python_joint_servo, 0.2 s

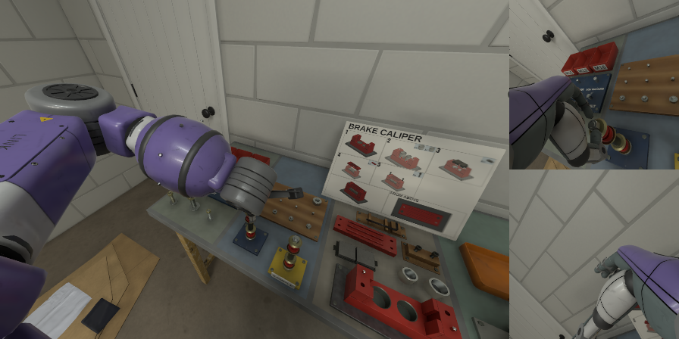R joints 38 50 21 129 -102 52 -103, 459 -226 468, 37 92 -9, 91 -35 21, 96, tips 15 -12 123, 21 106 124, 4 106 125, -13 107 122. L joints 117 41 -109 134 54 -98 126, 409 137 148, 0 0 -100, -86 -52 0, 12, tips 18 -28 107, 17 -66 108, 6 -43 74, -10 -40 66. Torso joints 481. Base. Camera 141 28 524, 74 26 -63, 33 -94 0
right.servo_j([0.667, 0.869, 0.366, 2.254, -1.781, 0.905, -1.800])
right.gripper.move(0.096)
right.move_thumb(0.015, -0.012, 0.123)
right.move_index(0.021, 0.106, 0.124)
right.move_middle(0.004, 0.106, 0.125)
right.move_ring(-0.013, 0.107, 0.122)
left.servo_j([2.035, 0.718, -1.894, 2.346, 0.942, -1.708, 2.195])
left.gripper.move(0.012)
left.move_thumb(0.018, -0.028, 0.107)
left.move_index(0.017, -0.066, 0.108)
left.move_middle(0.006, -0.043, 0.074)
left.move_ring(-0.010, -0.040, 0.066)
torso.move(0.481)
base.move(0.000, 0.000, 0.000)

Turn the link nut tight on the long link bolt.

right.servo_j([0.668, 0.870, 0.365, 2.254, -1.781, 0.905, -1.799])
left.servo_j([2.036, 0.718, -1.894, 2.345, 0.943, -1.707, 2.193])
left.gripper.move(0.004)
left.move_thumb(0.017, -0.032, 0.107)
left.move_index(0.018, -0.061, 0.108)
left.move_middle(0.006, -0.044, 0.074)
